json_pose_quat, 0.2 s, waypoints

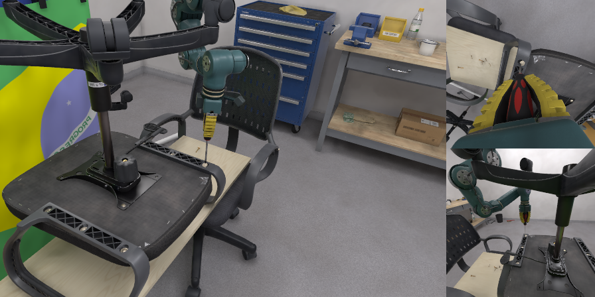R 116 -160 894, -7 1 -100, 53 -85 -4, 14. Base. Camera 529 -955 1425, -34 76 -55, 89 45 7
{"arm": {"position": [0.116, -0.160, 0.894], "rotation": [0.013, -0.960, -0.277, 0.035], "gripper": 0.014}, "base": [0.000, 0.000, 0.000]}

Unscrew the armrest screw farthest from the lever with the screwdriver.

{"arm": {"position": [0.115, -0.161, 0.889], "rotation": [0.001, -0.859, -0.510, 0.035], "gripper": 0.005}}
